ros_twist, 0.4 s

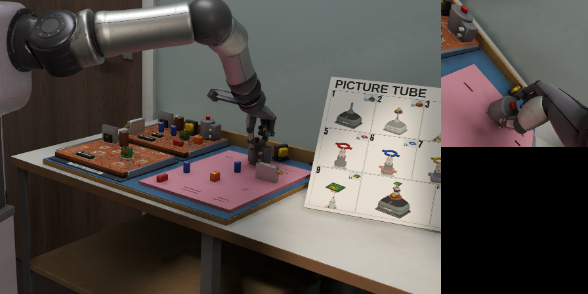R 512 -439 74, 0 0 -100, 94 -35 0, 20, tips 13 16 104, 12 61 105, 6 37 57, -8 34 51. Base. Camera -1088 -855 550, 91 29 -28, 31 -95 3

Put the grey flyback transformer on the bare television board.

twist: {linear: {x: -0.037, y: 0.129, z: 0.070}, angular: {x: 0.00, y: 0.00, z: 0.00}}
gripper: {position: 0.005}
thumb: {thumb_x: 0.000, thumb_y: 0.000, thumb_z: 0.000}
index: {index_x: 0.000, index_y: 0.000, index_z: 0.000}
middle: {middle_x: 0.000, middle_y: 0.000, middle_z: -0.004}
ring: {ring_x: 0.000, ring_y: 0.000, ring_z: -0.004}
cmd_vel: {linear: {x: 0.000, y: 0.000}, angular: {z: 0.000}}
